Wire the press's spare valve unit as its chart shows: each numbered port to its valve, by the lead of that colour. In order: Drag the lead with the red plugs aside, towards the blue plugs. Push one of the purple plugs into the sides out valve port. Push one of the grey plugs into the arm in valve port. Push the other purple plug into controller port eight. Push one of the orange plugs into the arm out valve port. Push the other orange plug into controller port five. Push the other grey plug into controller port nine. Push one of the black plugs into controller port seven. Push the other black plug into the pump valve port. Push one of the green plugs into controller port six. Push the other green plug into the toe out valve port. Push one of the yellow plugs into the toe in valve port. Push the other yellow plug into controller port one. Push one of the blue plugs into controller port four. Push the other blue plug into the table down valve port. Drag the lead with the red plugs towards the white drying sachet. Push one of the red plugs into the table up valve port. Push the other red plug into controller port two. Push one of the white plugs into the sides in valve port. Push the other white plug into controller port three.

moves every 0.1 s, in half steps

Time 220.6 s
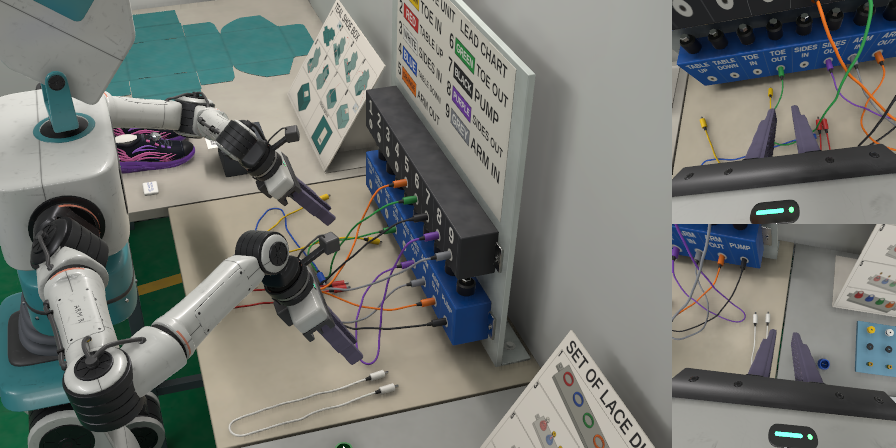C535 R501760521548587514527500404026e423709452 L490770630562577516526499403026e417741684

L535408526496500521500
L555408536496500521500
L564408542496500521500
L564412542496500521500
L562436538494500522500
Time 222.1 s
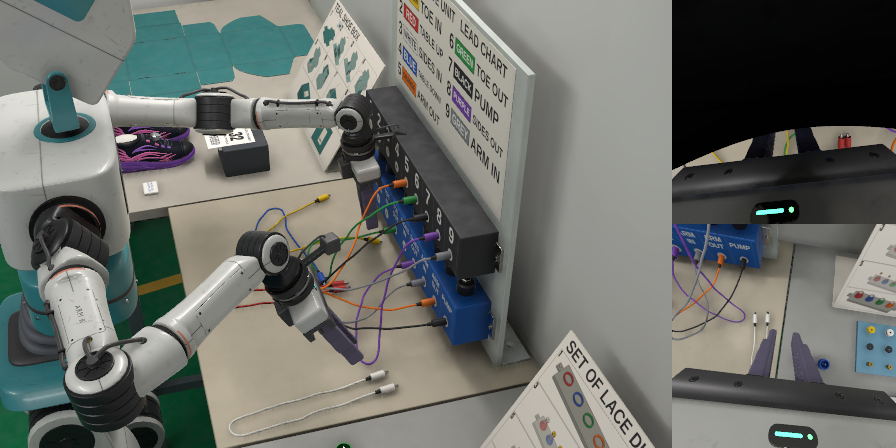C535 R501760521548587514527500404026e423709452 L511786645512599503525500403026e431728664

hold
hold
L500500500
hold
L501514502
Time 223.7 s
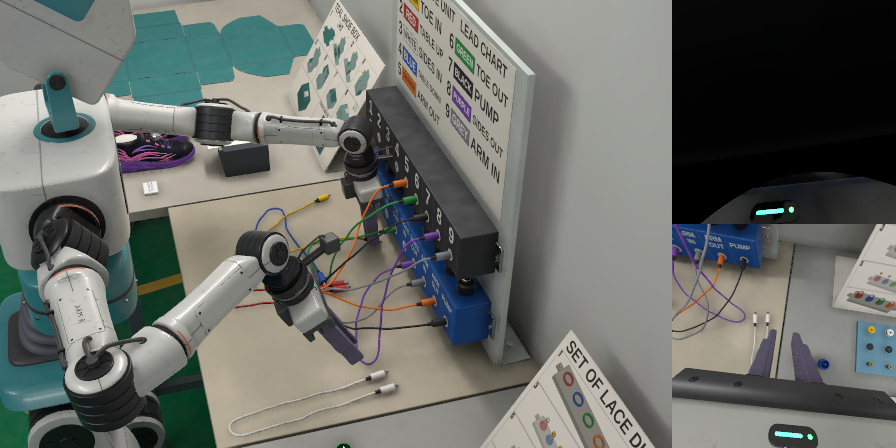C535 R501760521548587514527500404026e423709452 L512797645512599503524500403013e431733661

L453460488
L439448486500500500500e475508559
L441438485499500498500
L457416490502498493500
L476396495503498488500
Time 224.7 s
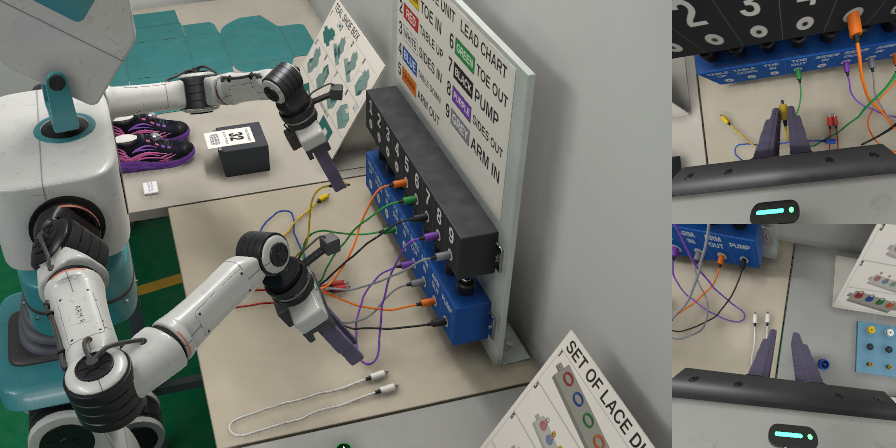C535 R501760521548587514527500404026e423709452 L493760643541591511526500403013e419728687

L501558522504500482500
L537548519503500490500
L559522518
L566508518
L566506518
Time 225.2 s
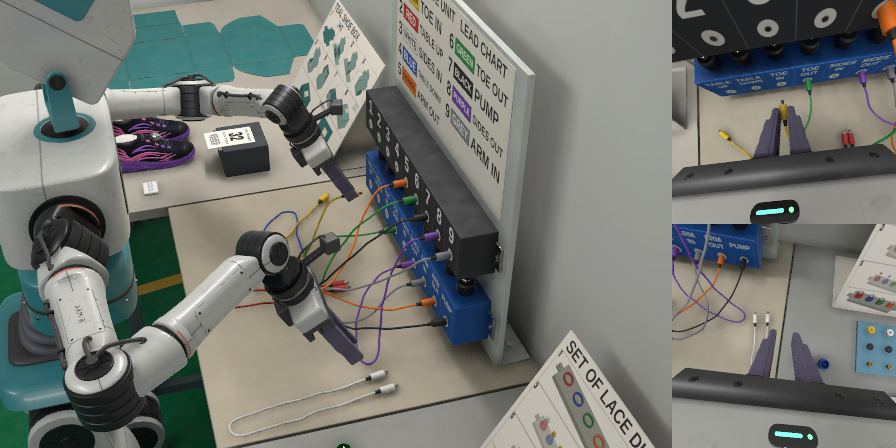C535 R501760521548587514527500404026e423709452 L503769648548587513526500403013e417733688

L552518513
L534532509
L518544504
L507550502
L502548499
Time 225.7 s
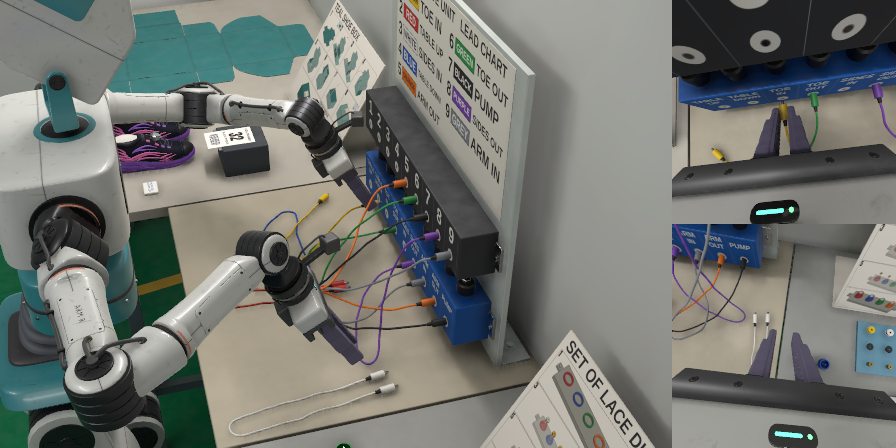C535 R501760521548587514527500404026e423709452 L511779651548587513526500403013e418736684

L500542500
L500526500
hold
hold
hold
hold
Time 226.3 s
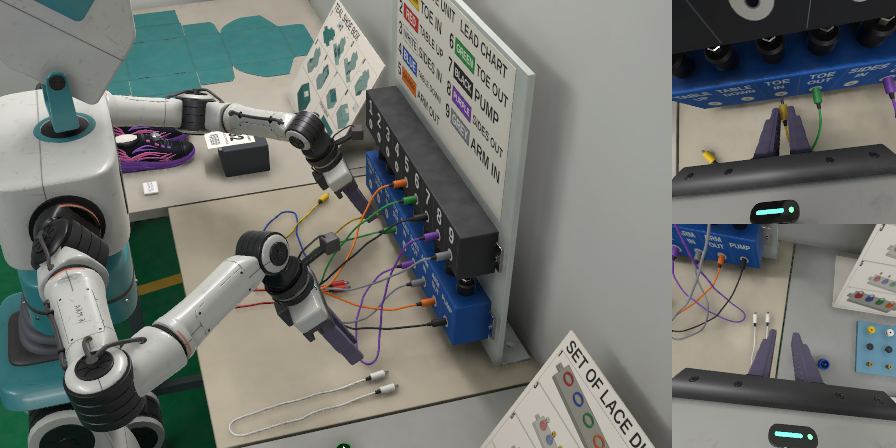C535 R501760521548587514527500404026e423709452 L511785651549586513526500403013e417739684

L504498502
L510496503
L515498504
L518500504
L521500504500500497500
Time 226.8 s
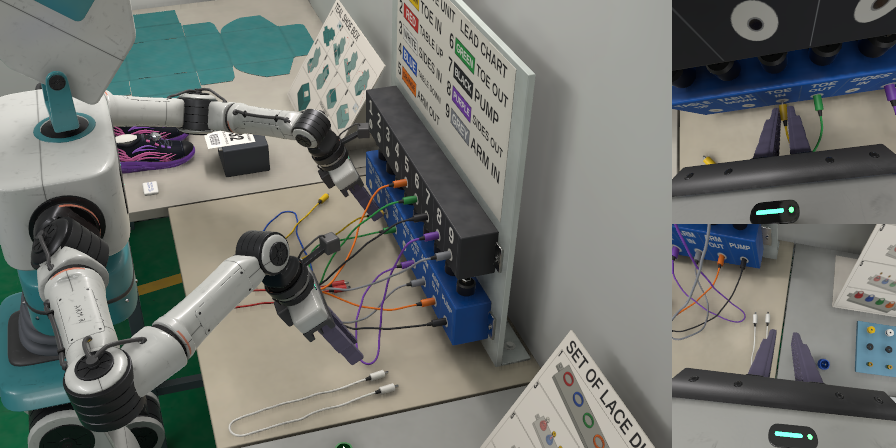C535 R501760521548587514527500404026e423709452 L515785652548587513526500403013e419738682

L522500506501498494500
L526498508
L527496509502500493500
L526496508
L520496507
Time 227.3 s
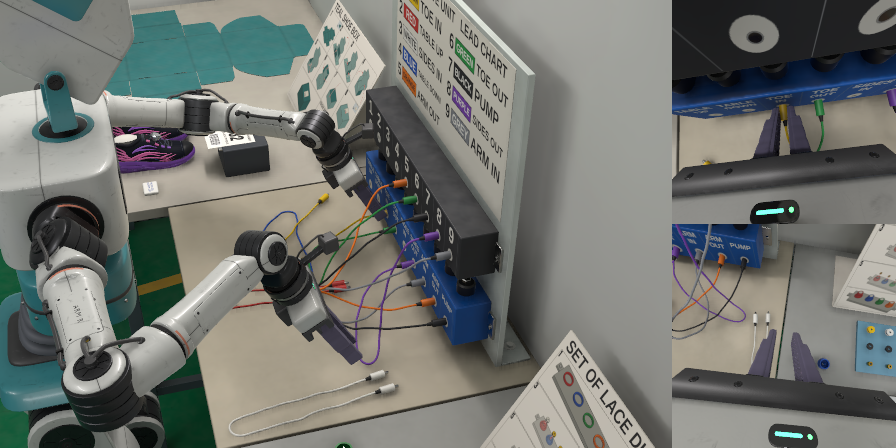C535 R501760521548586514527500404026e423709452 L517785652548586513526500404013e420738681

hold
hold
L508496504499500496500
L497498500499500498500
L494498499
hold
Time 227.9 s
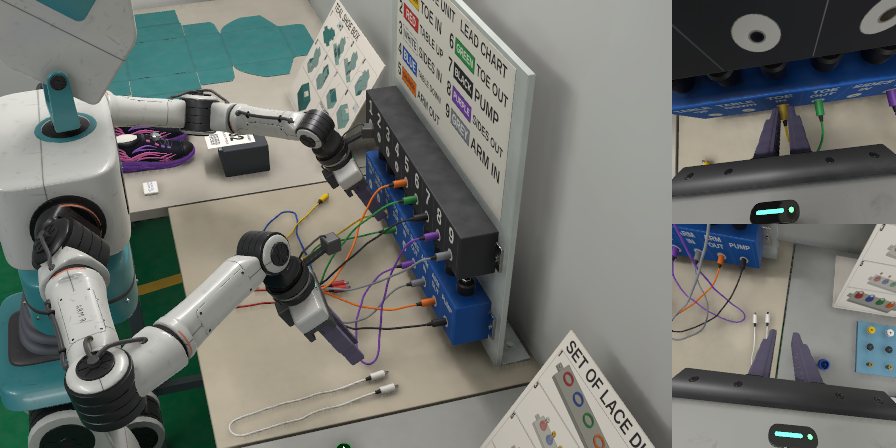C535 R501760521548587514527500404026e423709452 L517785652549586513526500404013e420738681

hold
L496496498501500502513
hold
hold
hold
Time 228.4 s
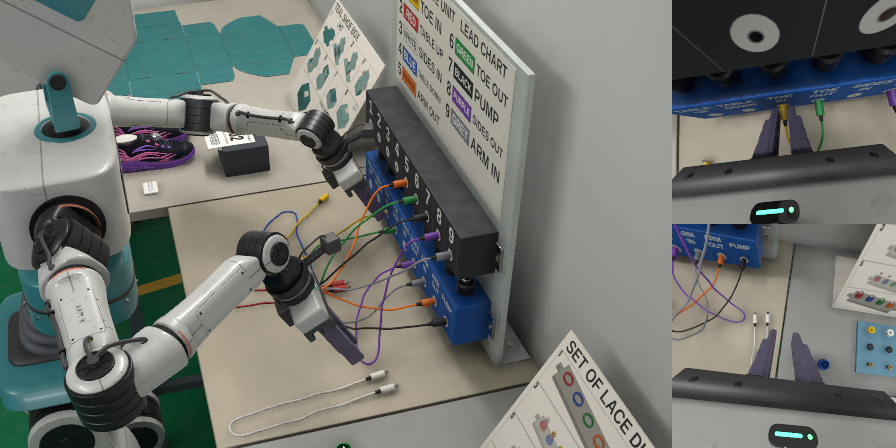C535 R501760521548587514527500404026e423709453 L516785652548586513526500404025e420738681

L497498500
hold
hold
hold
L478484494
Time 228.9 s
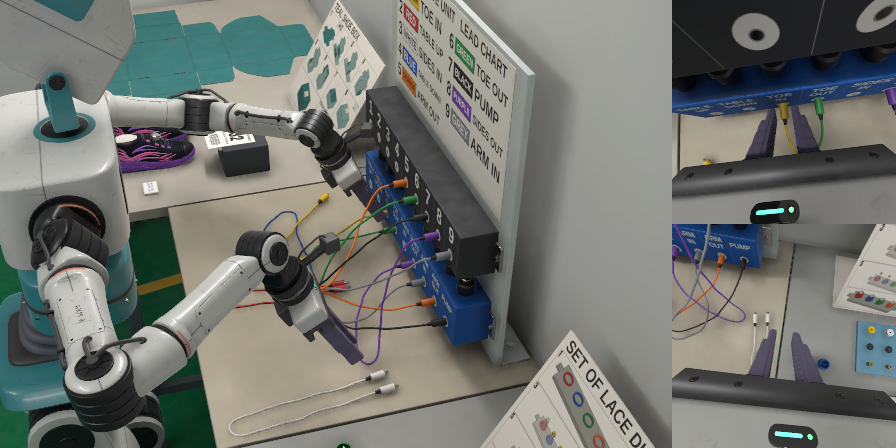C535 R501760521548587514527500404026e423709452 L515784652548586513526500404026e420738681

L453466488
L427464483
L407472477
L395480481498496501500
L394488495498488504500e465506534
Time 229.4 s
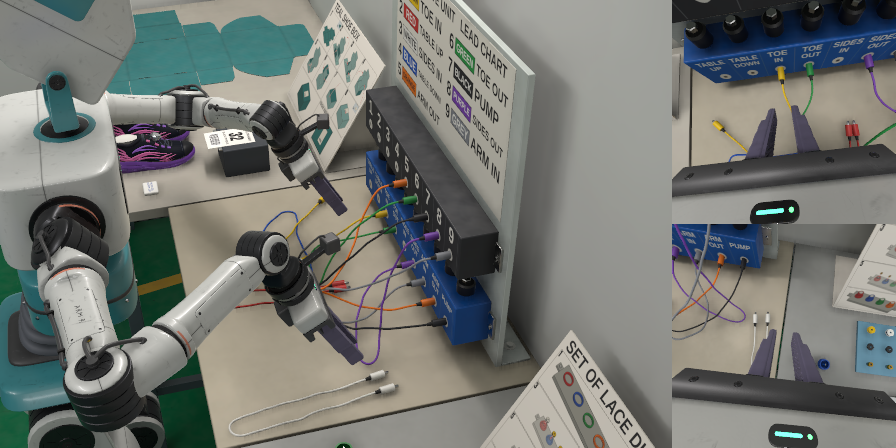C535 R501760521548587514527500404026e423709452 L492776647549586514528499404026e412740690

L417502543496466508500e470502530
L451514590496446511500
L479520614494438512500
L495522619492436513500
L502528614493440510500
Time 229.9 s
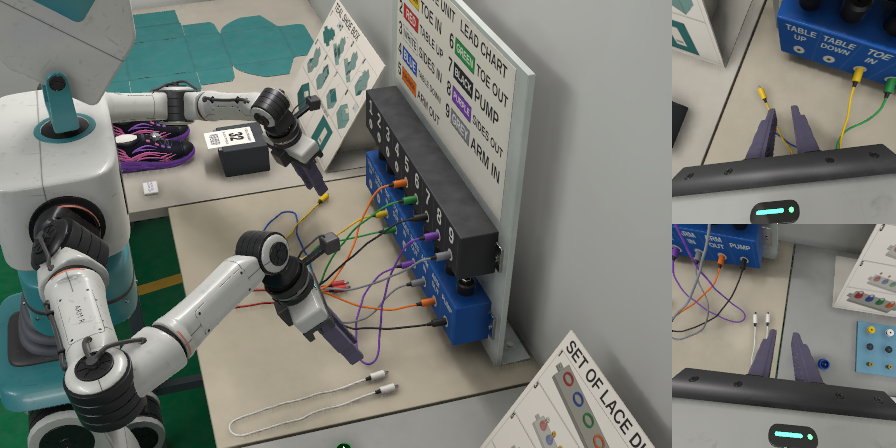C535 R501760521548587514527500404026e423709452 L483779670531591528568499427026e405741696

L501534600493448508500
L501542564495466504500
L501546527500486500500e493508500
L499530506502496499500
hold
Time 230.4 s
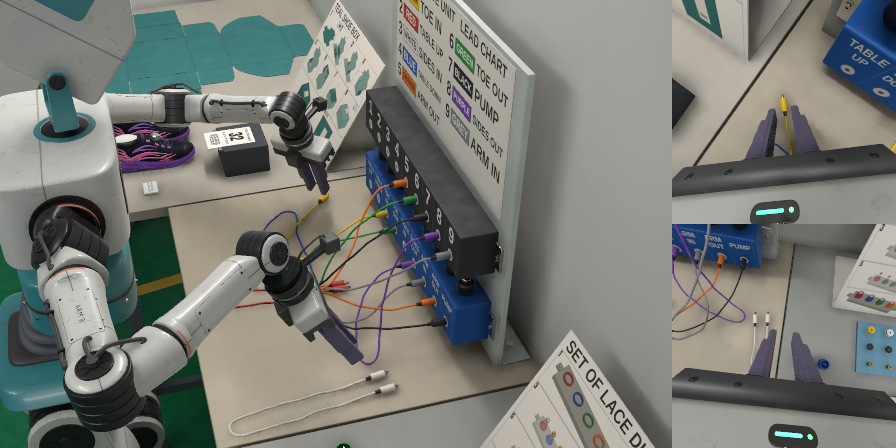C535 R501760521548587514527500404026e423709452 L483789685520593532585499448026e403742696

L500500500
hold
L501504502
L505520506
L508538511
L510542513
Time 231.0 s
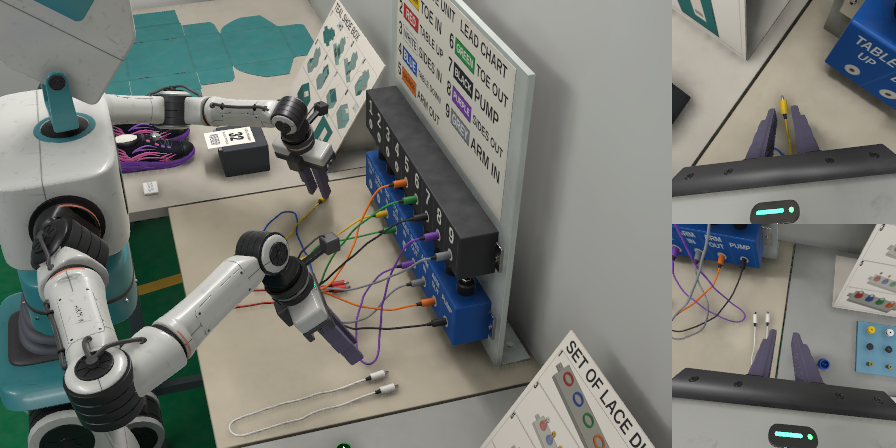C535 R501760521548587514527500404026e423709452 L484794686520593532585499448026e403744696

L507536512500500500500
L503522508
L502508503500498500474
hold
hold
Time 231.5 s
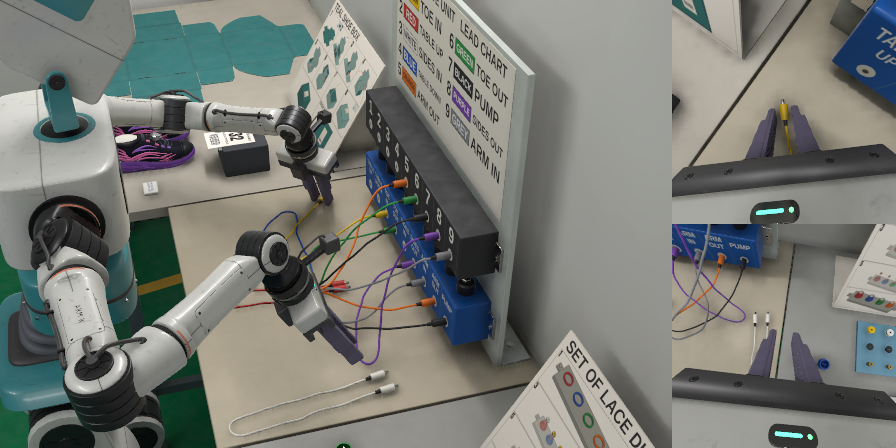C535 R501760521548587514527500404026e423709452 L485799688519593532586500449026e403745695

hold
hold
hold
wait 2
L490470497500502500500
L485434494500504500500
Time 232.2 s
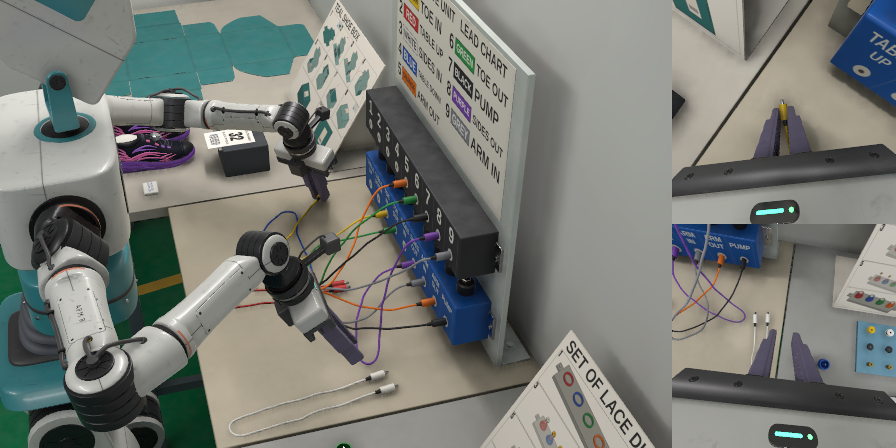C535 R501760521548587514527500404026e423709452 L484797687520593532586499448012e402745696

L492408489500516500500
L499394483500530500500
L512384476501546502500e512446516
L522378473500556503500e518438511
L527378469498562501500e522436506
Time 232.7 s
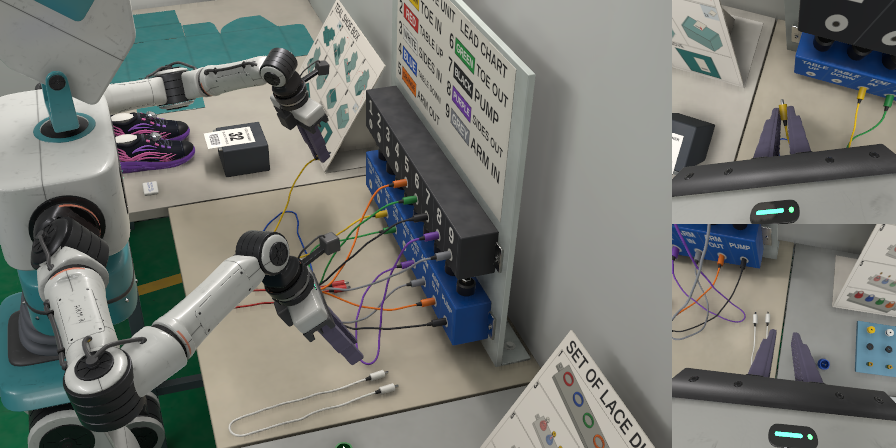C535 R501760521548587514527500404026e423709452 L486763681530593522559500419012e404732700

L530384470500560500500e520434503
L543406480502550499500e524436495
L558434491500538500500e529448483
L560474502500522500500e529470478
L553502510
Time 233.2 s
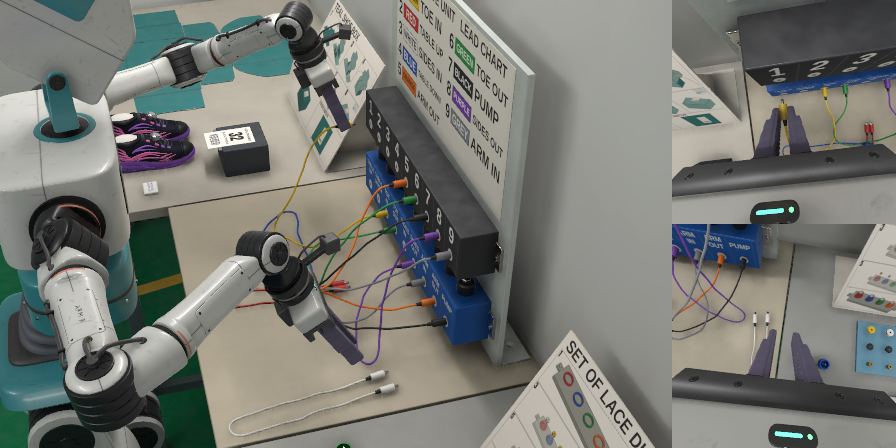C535 R501760521548587514527500404026e423709453 L499745678535593509526500403012e412717697

L530510510
L510506503
hold
hold
L508500504500500497500
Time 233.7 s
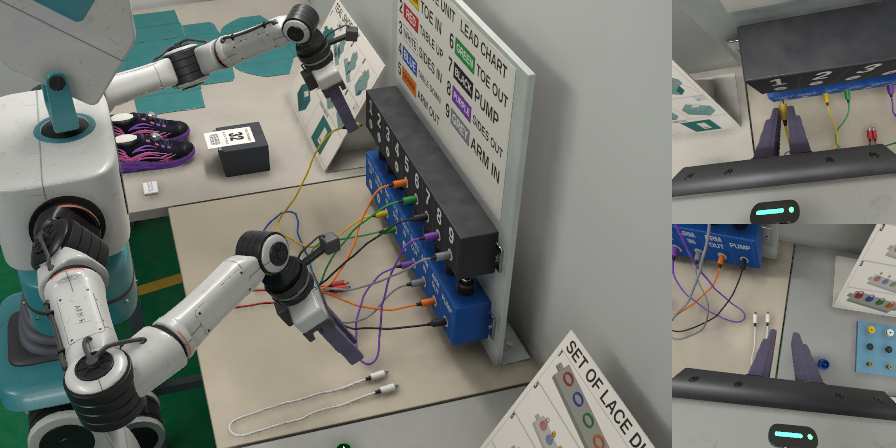C535 R501760521548587514527500404026e423709453 L502747679536593510526500404012e414717695

L518500507
L522500506500500497500
L521500504
L521500504500500497500
L521500504502500496500
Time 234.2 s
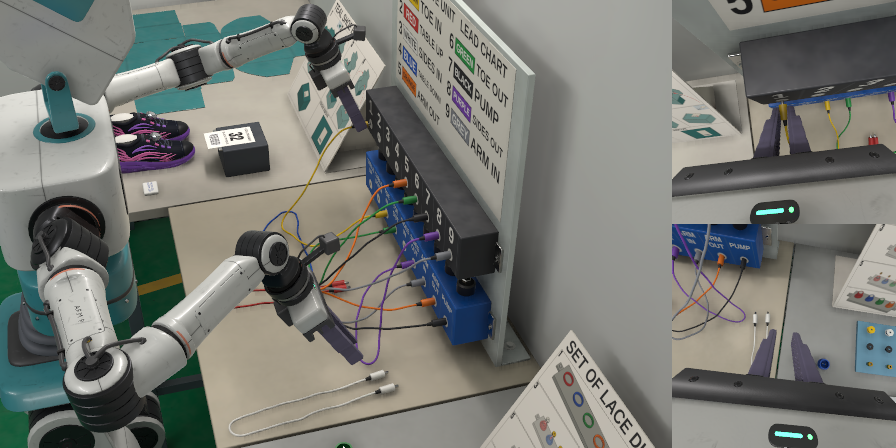C535 R501760521548587514527500404026e423709453 L507747681538592510526500403012e416717693

L523498507501500494500
L524498509502500493500
L524498509
L518498507501498494500
hold
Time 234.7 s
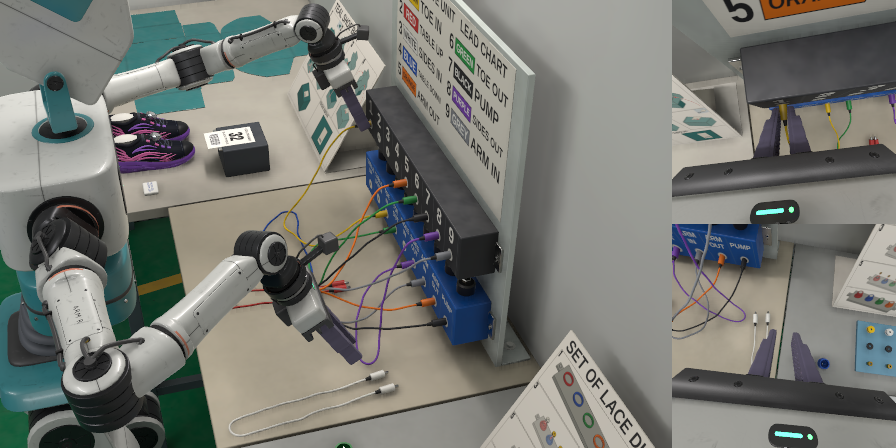C535 R501760521548586514527500404026e423709452 L508747681538592510526500403012e417716692

hold
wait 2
L508498504502500496500
L496498501502500499500
L493498500
hold
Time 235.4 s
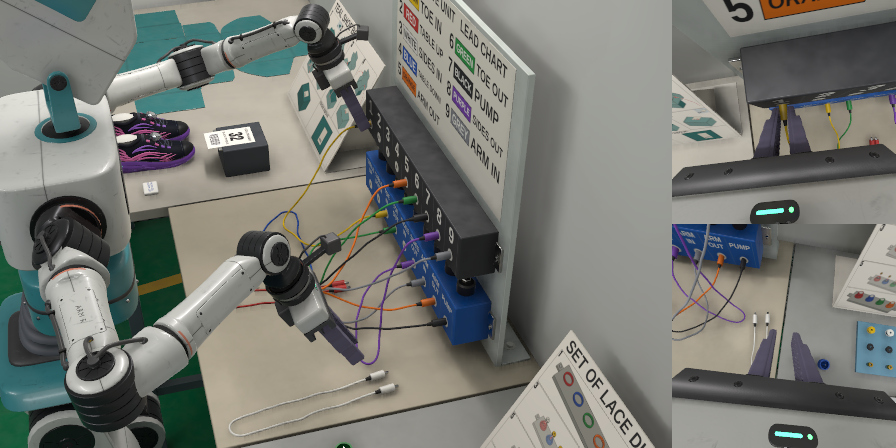C535 R501760521548587514527500404026e423709452 L508747681538592510526500403012e417716693

hold
hold
L494498499498498501514
hold
hold
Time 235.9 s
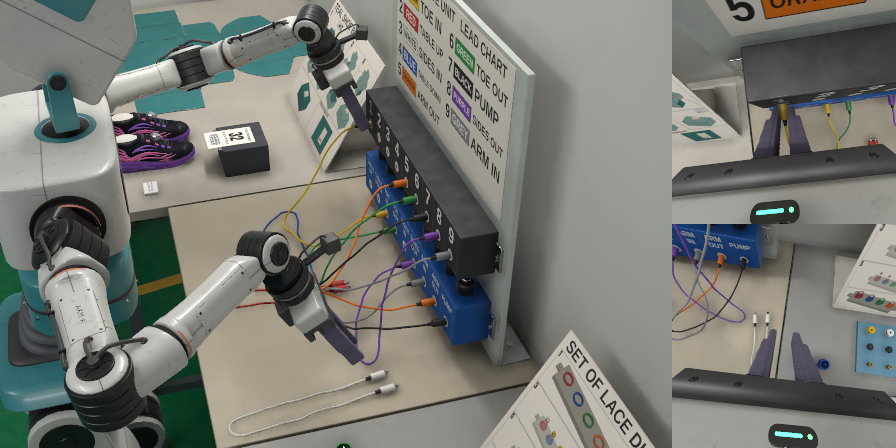C535 R501760521548587514527500404026e423709452 L508747681539592510526499404012e416717693

hold
L496498501501500502500
L498500501
hold
hold
hold
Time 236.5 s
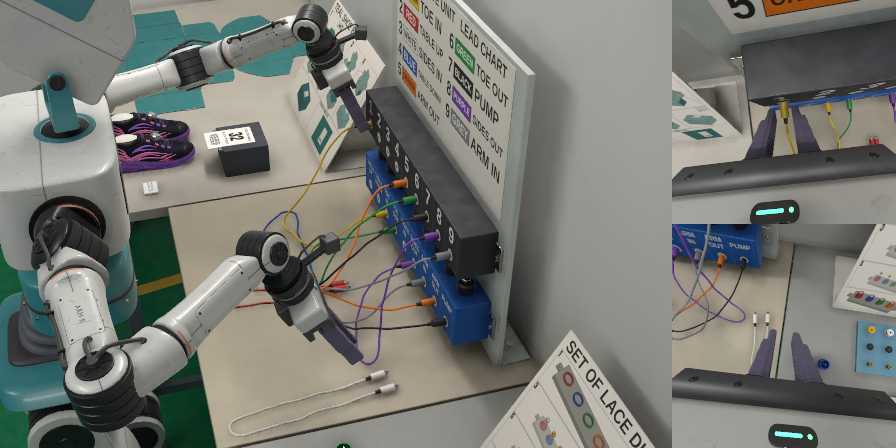C535 R501760521548587514527500404026e423709452 L507747681538592510526500404026e416716693

L478482494
L453464488
L429458479500502500500
L415470467498508501500e457492540
L427502437498532501500e458496537
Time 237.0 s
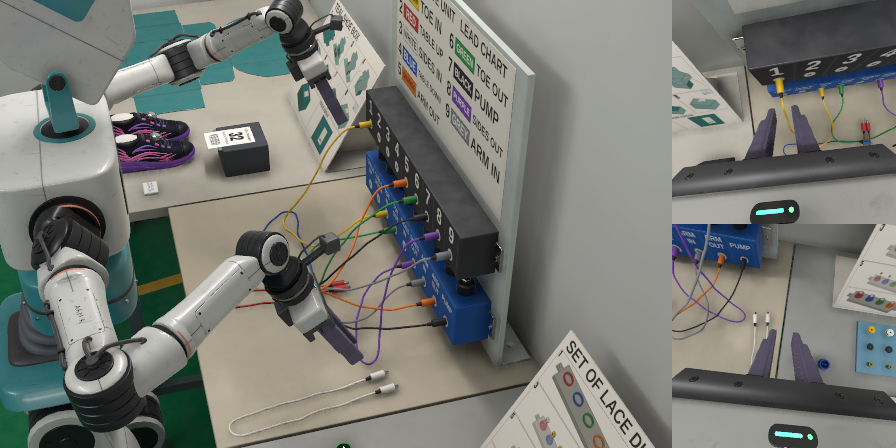C535 R501760521548587514527500404026e423709452 L493739676539592509524500403026e409715699

L448534409500560503500e473516521
L469554393500574503500e491530504
L484562389500580503500
L490566387500582503500
L489566390500582503500
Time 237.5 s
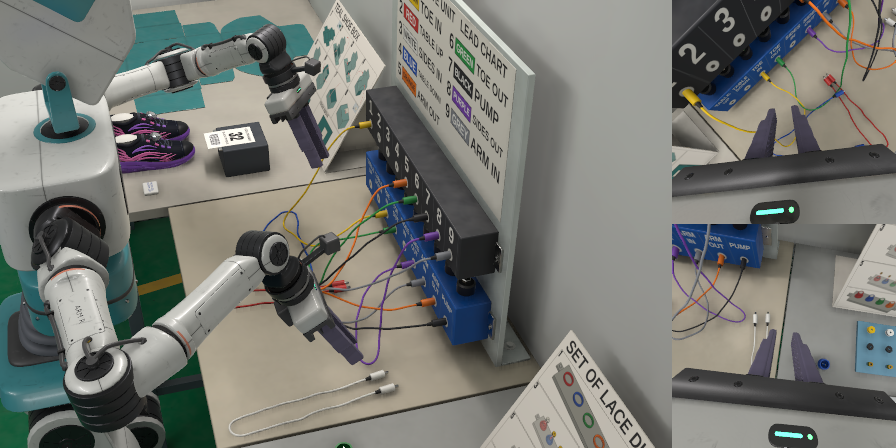C535 R501760521548587514527500404026e423709452 L485753648535592484458501409026e408723700

L488564391498582501500
L487564394500580500500
L485564398500580500500
L485566404500580500500
L488574421499576498500
